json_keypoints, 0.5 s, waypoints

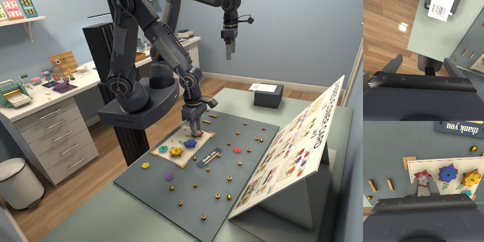R 404 -250 39, 0 0 -100, -24 -97 0, 26. L 469 162 228, 0 0 -100, 0 -100 0, 110. Base. Camera 653 -888 522, -37 76 -53, 92 36 -13
{"right": {"points": [403.9, -250.2, 159.4, 409.8, -227.8, 39.4, 398.8, -272.3, 39.3]}, "left": {"points": [469.3, 162.0, 348.1, 469.0, 97.1, 228.0, 469.0, 227.1, 228.1]}, "base": [0.0, 0.0, 0.000]}

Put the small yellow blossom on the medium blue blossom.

{"right": {"points": [404.4, -250.2, 164.5, 411.7, -222.1, 44.5, 397.8, -278.2, 44.5]}, "left": {"points": [468.9, 161.9, 348.1, 468.8, 97.0, 228.1, 468.8, 227.0, 228.2]}, "base": [-0.1, 0.0, 0.000]}
